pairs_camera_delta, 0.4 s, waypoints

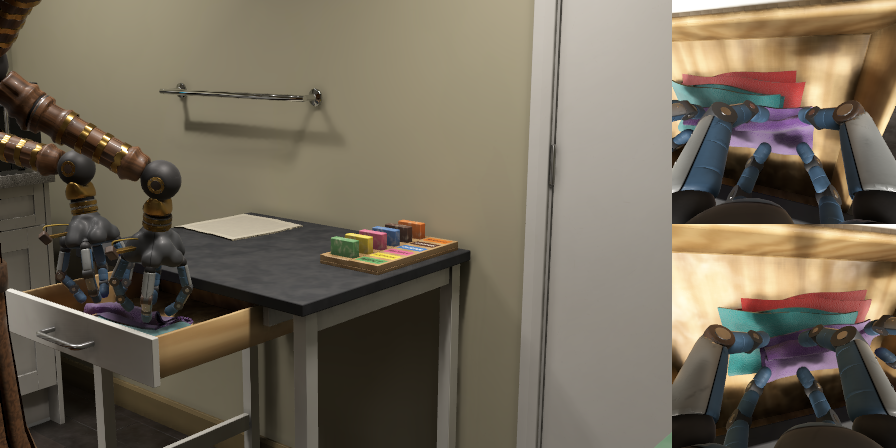R -397 174 1905, -15 93 33, -6 -34 94, 64, tips 0 -42 179, 41 0 178, 0 42 178, -42 0 179. L -530 153 2010, 17 98 7, -98 17 -5, 64, tips 0 41 179, 42 0 179, 0 -42 179, -41 0 179. Base. Camera 1327, 0 -98 -20

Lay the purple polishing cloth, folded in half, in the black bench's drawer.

R: position x=-1 y=-32 z=-7 rotation rx=-0.1 ry=+0.0 rz=-0.1 grip=+1 thumb thumb_x=+0 thumb_y=+0 thumb_z=+0 index index_x=+0 index_y=+0 index_z=+0 middle middle_x=+0 middle_y=+0 middle_z=+0 ring ring_x=+0 ring_y=+0 ring_z=+0 | L: position x=-2 y=-32 z=-7 rotation rx=+0.0 ry=+0.0 rz=+0.1 grip=+1 thumb thumb_x=+0 thumb_y=+0 thumb_z=+0 index index_x=+0 index_y=+0 index_z=+0 middle middle_x=+0 middle_y=+0 middle_z=+0 ring ring_x=+0 ring_y=+0 ring_z=+0 | base forward=+0 left=+0 turn_left=+0.0
